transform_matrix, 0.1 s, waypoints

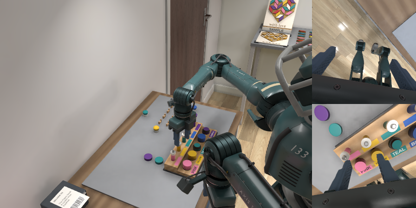R 363 -298 131, 0 0 -100, -80 -60 0, 51. L 376 153 287, 0 0 -100, 0 -100 0, 110. Base. Camera 556 577 913, -9 -82 -56, -99 12 -3
right matrix: 0.596 -0.803 -0.001 0.363 -0.803 -0.596 0.002 -0.298 -0.002 -0.001 -1.000 0.131; gripper: 0.051
left matrix: 1.000 0.001 0.001 0.376 0.001 -1.000 0.000 0.153 0.001 0.000 -1.000 0.287; gripper: 0.110
base: 0.000 0.000 0.000

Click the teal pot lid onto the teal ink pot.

right matrix: 0.605 -0.796 -0.003 0.432 -0.796 -0.605 0.000 -0.307 -0.002 0.002 -1.000 0.111
left matrix: 1.000 0.001 0.000 0.376 0.001 -1.000 -0.001 0.153 0.000 0.001 -1.000 0.287
